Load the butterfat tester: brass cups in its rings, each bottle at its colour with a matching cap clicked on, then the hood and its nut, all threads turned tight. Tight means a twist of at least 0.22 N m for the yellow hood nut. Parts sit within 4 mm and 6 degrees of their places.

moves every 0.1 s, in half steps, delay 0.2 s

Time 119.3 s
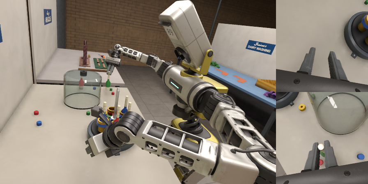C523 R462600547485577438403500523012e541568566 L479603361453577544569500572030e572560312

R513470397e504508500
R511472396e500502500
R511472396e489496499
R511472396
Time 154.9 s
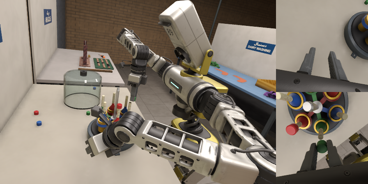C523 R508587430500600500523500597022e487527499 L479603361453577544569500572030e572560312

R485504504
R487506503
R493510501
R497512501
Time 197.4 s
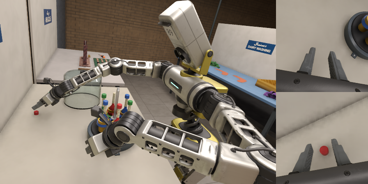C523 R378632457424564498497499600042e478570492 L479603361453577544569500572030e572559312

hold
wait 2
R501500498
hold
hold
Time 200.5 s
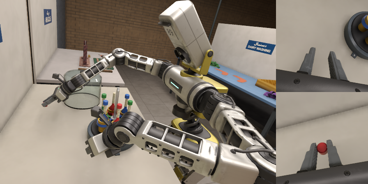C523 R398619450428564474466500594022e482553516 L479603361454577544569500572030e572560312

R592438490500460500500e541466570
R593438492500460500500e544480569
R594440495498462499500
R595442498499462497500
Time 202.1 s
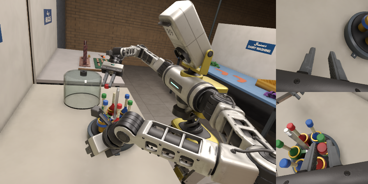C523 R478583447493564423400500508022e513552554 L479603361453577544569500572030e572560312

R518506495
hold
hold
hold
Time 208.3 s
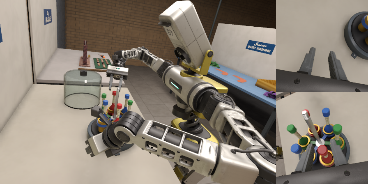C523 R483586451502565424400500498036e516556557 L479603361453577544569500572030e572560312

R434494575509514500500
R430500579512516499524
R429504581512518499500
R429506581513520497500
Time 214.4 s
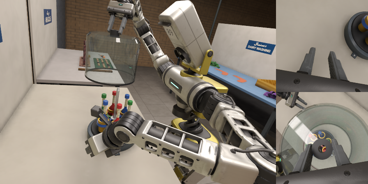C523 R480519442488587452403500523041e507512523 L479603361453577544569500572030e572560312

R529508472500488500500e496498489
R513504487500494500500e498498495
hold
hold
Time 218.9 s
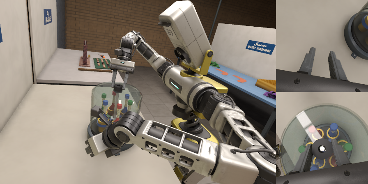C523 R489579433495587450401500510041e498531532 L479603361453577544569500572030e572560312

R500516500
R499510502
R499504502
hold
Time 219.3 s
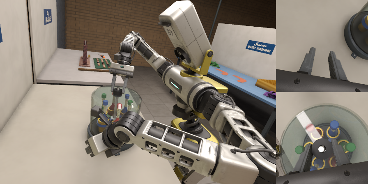C523 R489583433495587450400500510041e497532532 L479603361453577544569500572030e572560312

hold
R502500501500500500515
hold
R502500501
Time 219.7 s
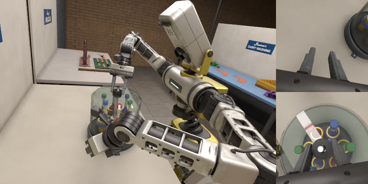C523 R489583433495587450400500510055e497532532 L479603361453577544569500572030e572560312

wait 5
R500502500
hold
R500502500
hold
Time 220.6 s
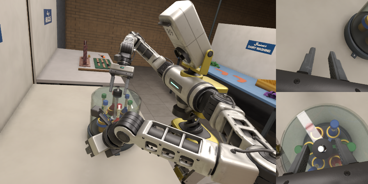C523 R489583433495587450400500510056e497532532 L479603361453577544569500572030e572560312

hold
R500482500
R500464500
R499452502
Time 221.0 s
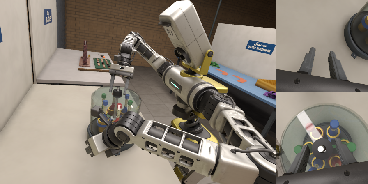C523 R489582433495587450400500510056e497532532 L479603361453577544569500572030e572560312

R496452507501502498500
R484470528507506499500
R471492555514508498500e518500522
R458510580520512496500e522510533
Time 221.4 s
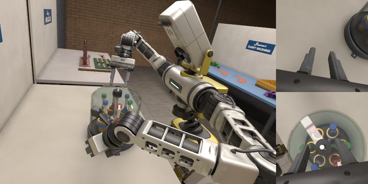C523 R488573436494588453401500512056e499530534 L479603361453577544569500572030e572560312

R453522595522516495500e520520537
R452528601525518495500e519522534
R454532602527518495500
R458540599528520494500
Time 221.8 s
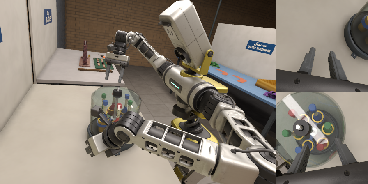C523 R478577455493594468403501523056e504533541 L479603361453577544569500572030e572560312

R464552596527522491500
R473572578524524492500
R482590558519522494500e500524509
R490602538513520495500e496522504
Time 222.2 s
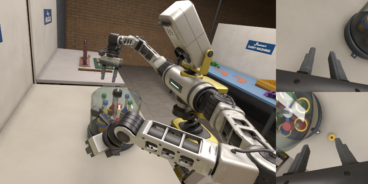C523 R470588475495599487408501538056e506540546 L479603361453577544569500572030e572560312

R493608523511518496500e487530500
R495610515508516497500e481540497
R496608512506514496500e480540495
R495604511506512496500e480540495
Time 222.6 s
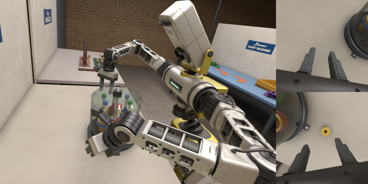C523 R468612481498600496414500551056e504546546 L479603361453577544569500572030e572560312

R494596508505512498500
R496574504503508499500
R498548504501506498500
R498522504
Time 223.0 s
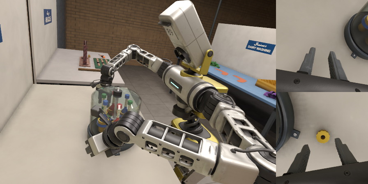C523 R467632483500600500418500557056e499554544 L479603361453577544569500572030e572560312

hold
R500500500
hold
R500502500
R500510500
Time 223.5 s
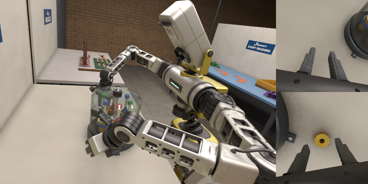C523 R467635484500600500419500559056e498555544 L479603361453577544569500572030e572560312

R500522500
R500532500e495520497
R500534500e494524495
R500526500e496514498
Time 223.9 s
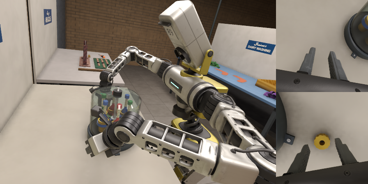C523 R467639483501600500419501559056e498557543 L479603361453577544569500572030e572560312

R501514498499500502460e497510496
R500506500501500503460
R500504500500500500463
hold
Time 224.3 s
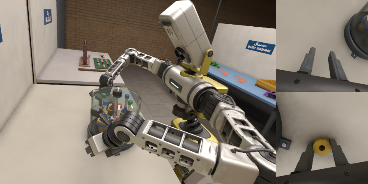C523 R467643483499600500419500559037e497559543 L479603361453577544569500572030e572560312

hold
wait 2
R502488501
R502468501
R500440500
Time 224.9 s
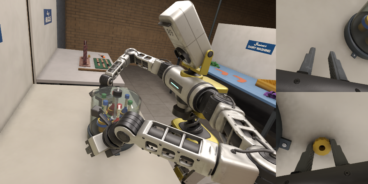C523 R467642483500600500419500559037e497559543 L479603361453577544569500572030e572560312

R500418500
R501404498
R502400496e513466506
R504398496
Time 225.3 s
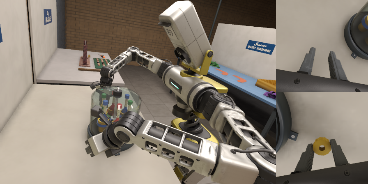C523 R467626483500600499419500559037e501555546 L479603361453577544569500572030e572560312

R506398492
R508400488
R512402481501498498500
R515406470
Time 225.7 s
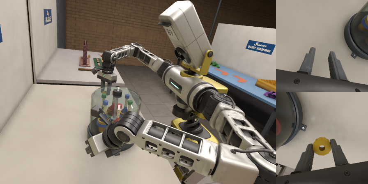C523 R469603482500600500419500559037e502548546 L479603361453577544569500572030e572560312

R519410458500498500500e488450470
R521420444
R526430430
R529440423
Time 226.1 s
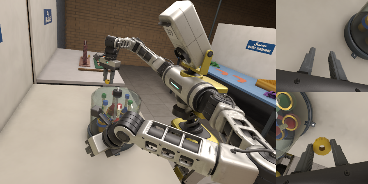C523 R473584473500600500418500558037e500538539 L479603361453577544569500572030e572560312

R532448418
R537458416
R544470415e488456429
R549486419e493460434
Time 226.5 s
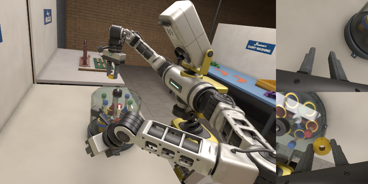C523 R480572455500600500418500558037e495528525 L479603361453577544569500572030e572560312

R549498428500502500500
R539508448
R527510469
R514508485498500499500
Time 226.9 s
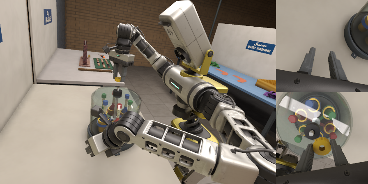C523 R490571440499600501419499559037e493521512 L479603361453577544569500572030e572560312

hold
hold
hold
hold
R496500496
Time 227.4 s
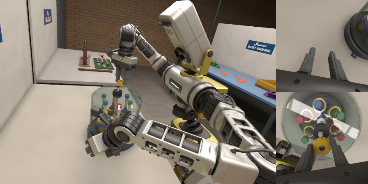C523 R492572438500600500419500559037e493521510 L479603361453577544569500572030e572560312

R490502488
R487506485
R489508486
R494508490
R497510496
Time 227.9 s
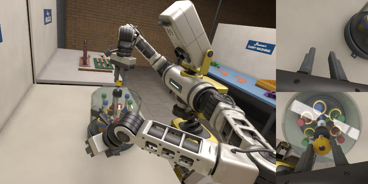C523 R490573436500600500419500558037e492521507 L479603361453577544569500572030e572560312

R500512500
R500514500
R500516500
R500516500
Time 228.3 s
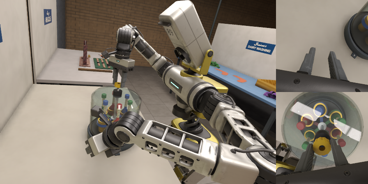C523 R489575435500600500419500559037e491522507 L479603361453577544569500572030e572560312

R500512500
R500510500
hold
hold
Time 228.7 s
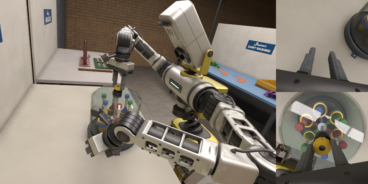C523 R489578435500600500419500559037e490523507 L479603361453577544569500572030e572560312

R500502500500540500500
R500502500500580500500e516476499
R500502500500594500500
R500502500500596500500
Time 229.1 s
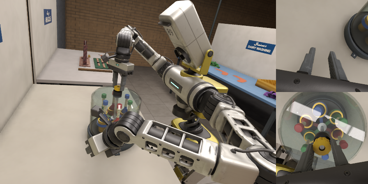C523 R489578435500600500432500574037e492521507 L479603361453577544569500572030e572560312

R500500500500596500500
R500500500500594500500e522472495
R500500500498594499500
R500500500498596499500
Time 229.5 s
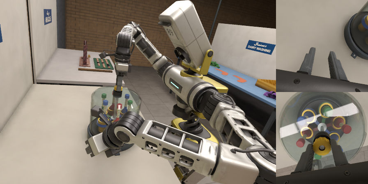C523 R489578435500600500498500600037e496516506 L479603361453577544569500572030e572560312

R501500498498596499500
R501500498498594499500e527470491
R501500498498594499500
R501500498498596499500
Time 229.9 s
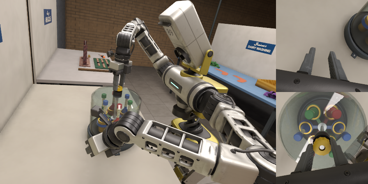C523 R489579435500600500564500577037e501510505 L479603361453577544569500572030e572560312

R499500497498596499500
R499500497498588499500
R499500497498554499500
R499500497500520500500
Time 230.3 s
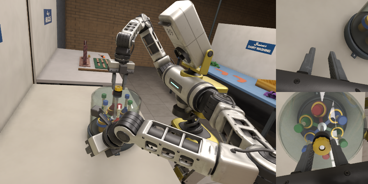C523 R489579435500600500599500516037e507504502 L479603361453577544569500572030e572560312

hold
hold
R499500497500498500513
hold
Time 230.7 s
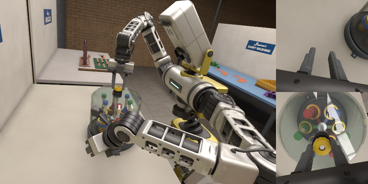C523 R489579435500600500600500499037e508503501 L479603361453577544569500572030e572560312

hold
hold
R499500502500492500500
R500500500500456500500
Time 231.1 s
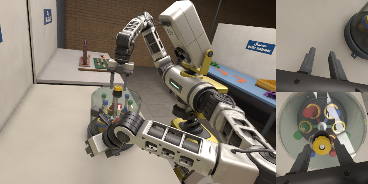C523 R489579435500600500600500500050e508503501 L479603361453577544569500572030e572560312

R500500500500414500500
R499500502500396500500
R500500500500394500500
R500500500500394500500e475528510
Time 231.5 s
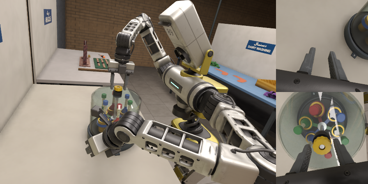C523 R489579435500600500591500542050e503508504 L479603361453577544569500572030e572560312

R500500500500392500500
R502500501500392500500
R500500500500394500500
R500500500499394502500
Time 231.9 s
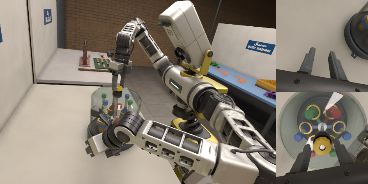C523 R489578435500600500532500595050e497515506 L479603361453577544569500572030e572560312

R500500500499392502500e480524504
R500502500500392500500
R500502500500394500500
R500502500500394500500
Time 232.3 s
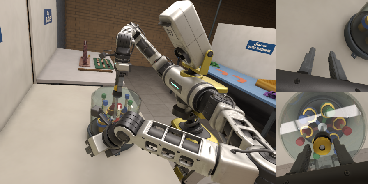C523 R489578435500600500454500589050e492521507 L479603361453577544569500572030e572560312

R500500500500392500500e487522500
R500500500500392500500
R500500500499394502500
R499500502500394500500
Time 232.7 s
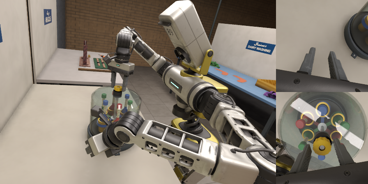C523 R489579435500600500404500528050e488526507 L479603361453577544569500572030e572560312

R500500500500392500500
R500500500500392500500e490520497
R500500500500394500500
R500500500500394500500
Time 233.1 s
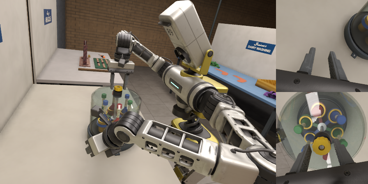C523 R489579435500600500414500450050e485532506 L479603361453577544569500572030e572560312

R500502500499392502500
R500502500499392502500e492518494
R500500500500392500500
R500500500500392500500
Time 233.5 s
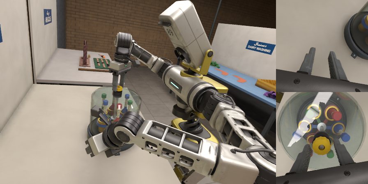C523 R489579435500600500476500403050e483537506 L479603361453577544569500572030e572560312

R500500500500394500500e496512496
R500500500502394501500e501496498
R501500498500400500500
R500500500500438500500
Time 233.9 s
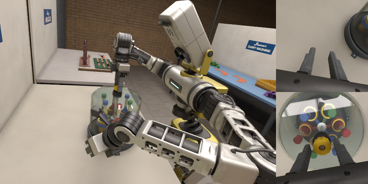C523 R489579435500600500554500416050e482540505 L479603361453577544569500572030e572560312

R500500500500478500500
hold
R500500500500500500460
R499500502500500500460
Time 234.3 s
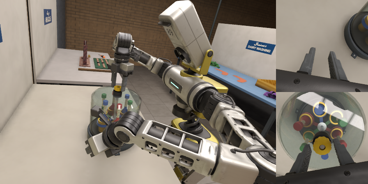C523 R489578435500600500581500442050e482541504 L479603361453577544569500572030e572560312

R500500500500500500460
hold
R500500500500500500463
hold
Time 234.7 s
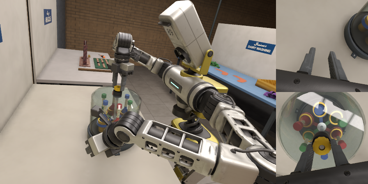C523 R489578435500600500582500442037e482541504 L479603361453577544569500572030e572560312

R500500500500508500500e503492504
R500500500500546500500e506484505
R500500500500586500500
R500500500500604500500
R500502500500606500500e511476505
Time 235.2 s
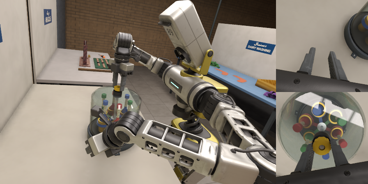C523 R489578435500600500566500425037e483538505 L479603361453577544569500572030e572560312

R500502500500608500500
R500500500500608500500
R500500500500606500500
R500500500500606500500e512474504
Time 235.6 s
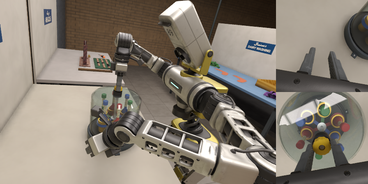C523 R489579435500600500491500400037e485534506 L479603361453577544569500572030e572560312

R500500500501608498500
R500500500500608500500
R500500500500608500500e515474501
R500500500499608497500
